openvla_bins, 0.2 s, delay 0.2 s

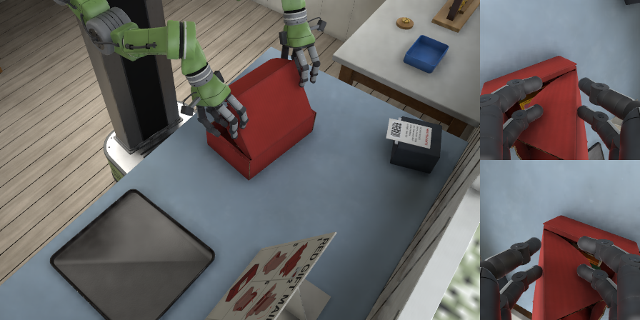R -28 -79 1084, 39 70 60, -76 -13 64, 40, tips 19 -28 147, 18 28 147, -18 28 147, -18 -29 147. L 167 -224 1193, 16 87 47, 43 37 -82, 39, tips 18 27 146, 18 -28 147, -18 -28 147, -18 29 147. Base. Camera 976, 1 -60 -80

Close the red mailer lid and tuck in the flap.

126 132 136 127 129 128 80 128 128 128 128 128 128 128 128 127 128 128 128 126 132 137 126 129 127 79 128 128 128 128 128 128 128 129 128 128 127 128 128 128 128
